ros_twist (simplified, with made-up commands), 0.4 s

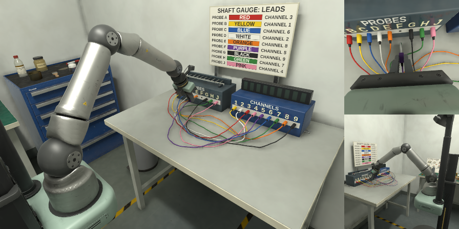R 724 89 82, 50 0 -87, 1 -100 0, 12. Base. Camera -68 -597 557, 60 64 -47, 70 -71 -7

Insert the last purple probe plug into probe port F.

twist: {linear: {x: 0.070, y: 0.000, z: -0.039}, angular: {x: 0.00, y: 0.00, z: 0.00}}
gripper: {position: 0.000}
cmd_vel: {linear: {x: 0.000, y: 0.000}, angular: {z: 0.000}}
